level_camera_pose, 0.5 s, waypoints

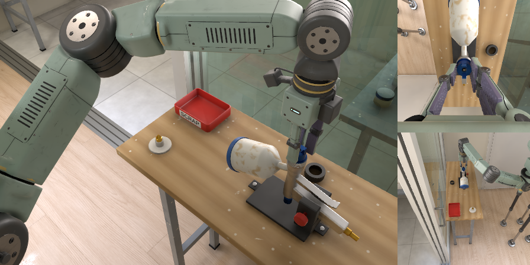R 161 518 457, 0 100 0, 69 0 73, 27. Base. Camera 714, -3 72 70, 100 5 0
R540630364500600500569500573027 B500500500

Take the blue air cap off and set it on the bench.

R541621370500600500569500573026
